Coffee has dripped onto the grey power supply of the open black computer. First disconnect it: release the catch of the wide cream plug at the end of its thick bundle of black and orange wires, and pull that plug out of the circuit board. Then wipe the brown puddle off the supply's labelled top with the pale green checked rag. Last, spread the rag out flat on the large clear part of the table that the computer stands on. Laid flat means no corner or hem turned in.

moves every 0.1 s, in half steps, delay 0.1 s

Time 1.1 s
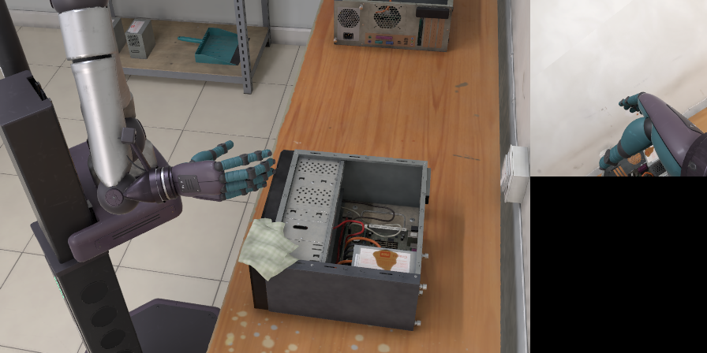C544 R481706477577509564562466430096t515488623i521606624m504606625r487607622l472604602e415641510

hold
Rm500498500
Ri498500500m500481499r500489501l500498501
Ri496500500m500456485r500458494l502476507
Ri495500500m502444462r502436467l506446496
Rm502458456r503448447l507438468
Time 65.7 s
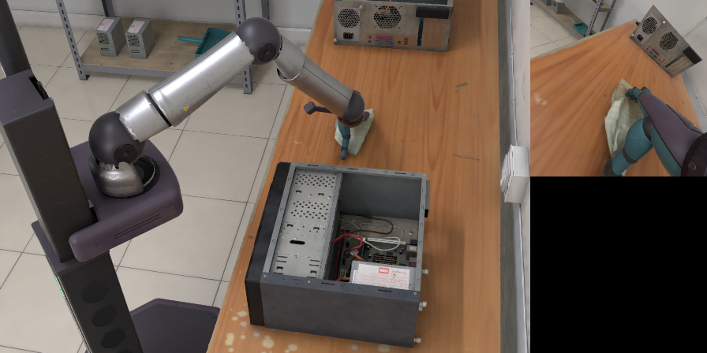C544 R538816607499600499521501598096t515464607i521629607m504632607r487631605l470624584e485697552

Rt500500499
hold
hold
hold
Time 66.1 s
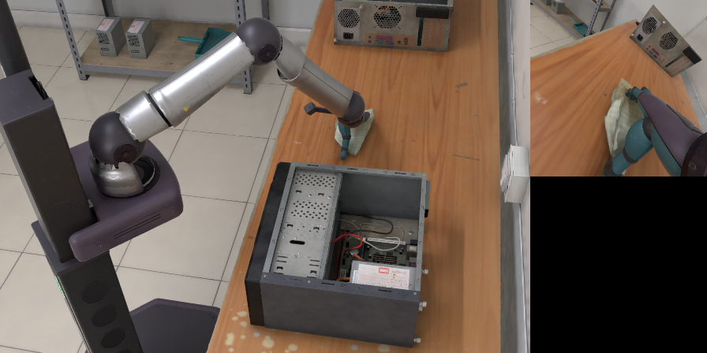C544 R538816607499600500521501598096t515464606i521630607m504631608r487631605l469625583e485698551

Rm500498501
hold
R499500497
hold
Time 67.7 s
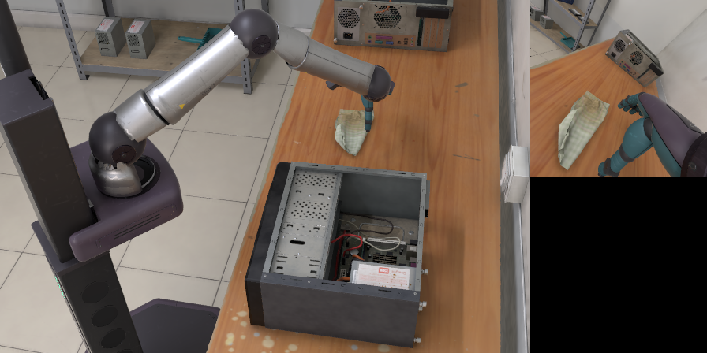C544 R554788606503599513521487597096t515482620i521598625m504599625r488600621l472599605e484689545

Rt500510504i500488500m500488500r500487500
Rt500509503i500489500m500488500r500487500l500496502
Rt500509502i500489500m500488500r500488500l500494503
Rt500512501i500488500m500488500r500488500l501493503
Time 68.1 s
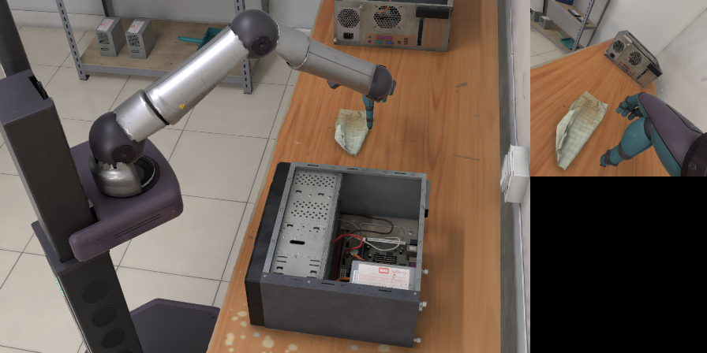C544 R554788606503599513521487597079t515492624i521586625m504586625r488585621l472597606e484689545

Rt500512500i500488500m500488500r500488500l501490502
Rt500509500i500488500m500488500r500488500l500486501
Rt500509499i500487500m500488500r500488500
Rt500510500i500494500m500495500r500495500l500490499
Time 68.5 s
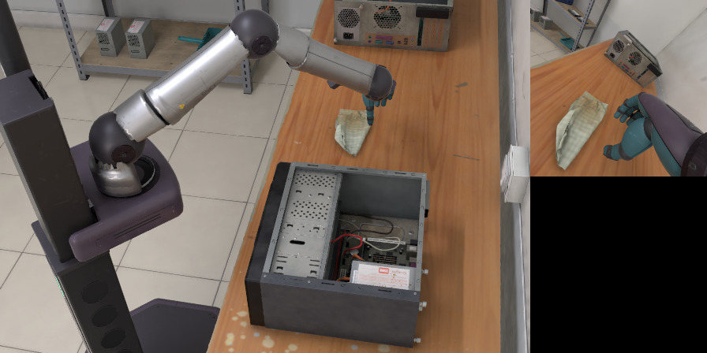C544 R554788606503599513521487597048t515506625i521569626m504569625r488568621l472581610e484689545

Rt500511500i500494500m500495500r500496500l500489500
Rt500512500l500488500
Rt500513500l500495500
Rt500513500l500495500
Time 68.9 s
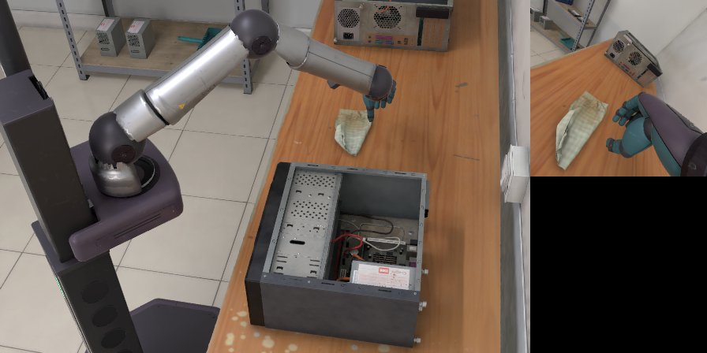C544 R554788606503599513521487597028t515519625i521562626m504563625r488563621l472568609e484689545

Rt500505499i500498499m500498500
Rt501515495i500492497m500495498
R496500499500506500500t500503499i500499499m500499499r500499500l500498500
R491508501499520504500t501512497i500495499m500498499
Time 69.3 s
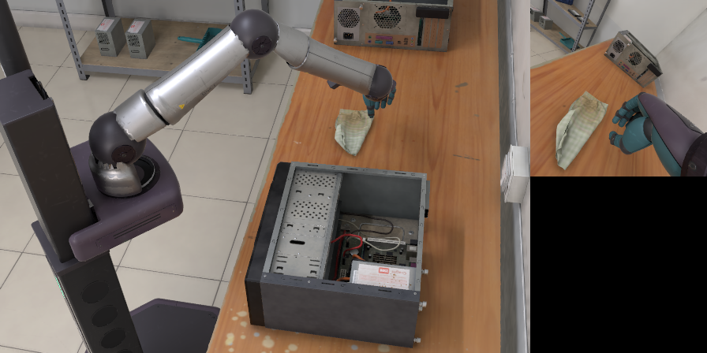C544 R554788606503599513521487597010t515533622i521557624m504559624r488563621l472565609e484689545

R486514504496532505500t502520493i499491497m500496498
R485518506494540506500t504531486i499484494m500492497
R484518503492542506500t499494502i500504501m500502501
R484518503494544506500t499486505i501507502m500506503
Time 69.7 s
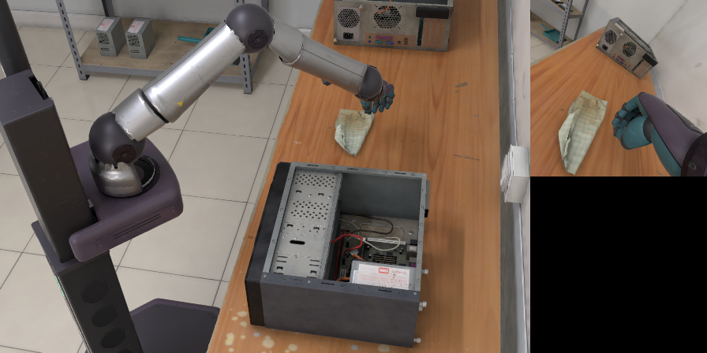C544 R552791606502599510538490592000t516547619i521554624m504554622r488562621l472564609e482686547

R484518503494544506500i501507502
R484520503494544506500t500492503i500504501
R485520506491544508500
R485520506492544506500
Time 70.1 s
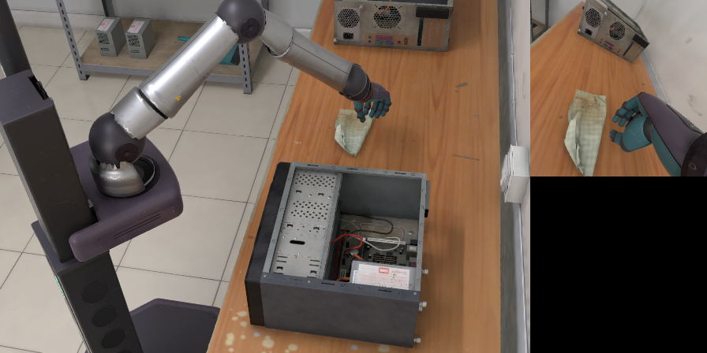C544 R550794607500600506561495579014t515532624i521561625m504561625r488562621l472564609e478684552

R486520504492544506500
R484520503492544506500
R484518503492544506500
R484518503492542506500
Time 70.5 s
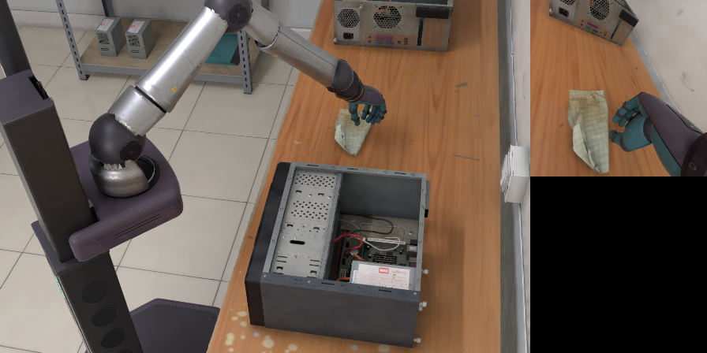C544 R548798608497600502577501563014t515532624i521561625m504561625r488562621l472564609e471684563

R486520504494542506500
R486520504494544506500
R486526504494542506500
R489534502494538504500
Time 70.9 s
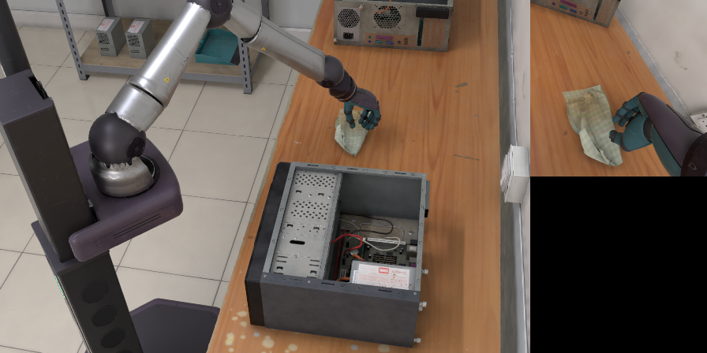C544 R545802608493600499592507539014t515532624i521561625m504561625r488562621l472564609e460690578

R491544501494528504500
R496548499e479562535
R497542497e496544518
R499526497500502500500e502524507
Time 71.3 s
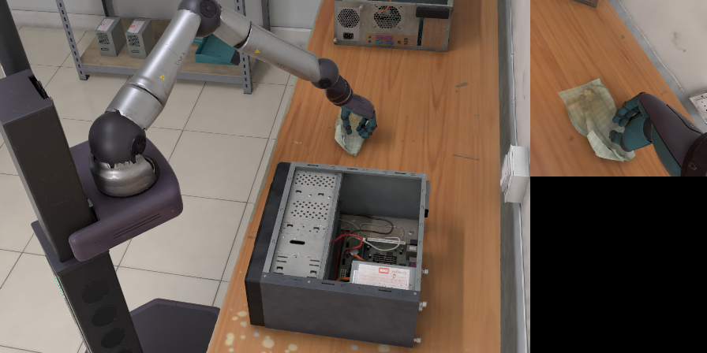C544 R544809609490599497597510524014t515532624i521561625m504561625r488562621l472564609e452702589

hold
hold
hold
Ri500501500
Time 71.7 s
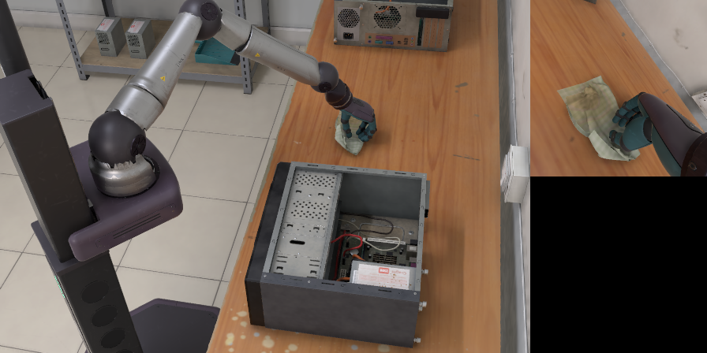C544 R544811609490600498597510523013t515532624i521560625m504561625r488562621l472564609e452704590

R497502497t500496500i500506501m500505500r500504500l500504500
R493502496501500498500i501507501
R489500494501500496500t500493500i501511501m500510500r500507500l500507500
R487502495502500494500i501511500m500508500
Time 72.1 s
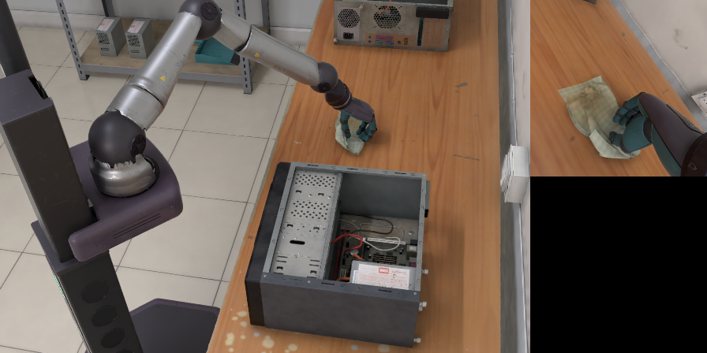C544 R543811609491600498597509523020t515529624i521563625m504565625r488565621l472567609e452704590

R487502495t500493500i500514500m500511500r500507500l501507500
R487502494501500496500i500512500m500505500
R487500494501500496500t500493500i500514500m500507500r500507500l500507500
R487500494501500496500m500504501
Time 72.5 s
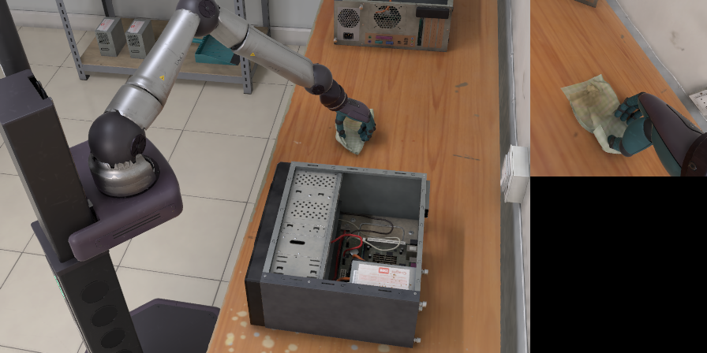C544 R542811609494600499597506523036t515523624i521574625m504574625r488572621l473574609e451702589

R487500494501500496500t500493500i500511500m500508501r500507500l500507500
R487500494
R487502494501500498500t500493500m500509500r500507500l501505500
R487502494501500498500i500498501m500508500l500505500
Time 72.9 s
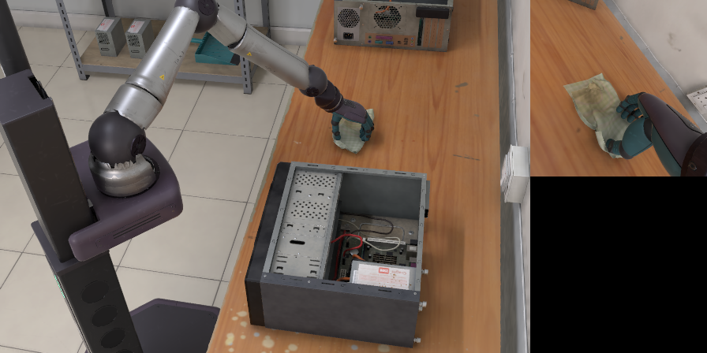C544 R540811608496600499597504523054t515515624i521587625m504581625r488580621l473582609e451699589

R487502494501500498500t500492500i500499501m500511500r500507500l500506500
R489502494501500498500m500509500
R489502496501500498500t500492500i500504500m500510500r500507500l500504499
R487502494i500504500m500508500l500504499
